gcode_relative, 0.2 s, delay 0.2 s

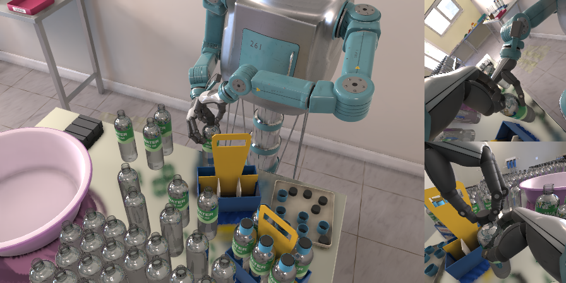R 364 -65 152, 22 79 -57, 96 -27 0, 51, tips 15 14 124, 21 79 125, 4 80 125. L 361 -64 222, 0 1 -100, -10 100 1, 19, tips 16 -29 124, 21 -63 125, 3 -64 125. Base. Camera 1123 385 1003, -61 -36 -71, -52 85 2

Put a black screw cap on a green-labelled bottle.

T1 G91 G1 X0.0 Y0.0 Z0.0 A0.0 B0.0 C0.0 S35.8
T2 G91 G1 X0.4 Y0.8 Z-0.6 A-0.3 B0.0 C-19.9 S4.2
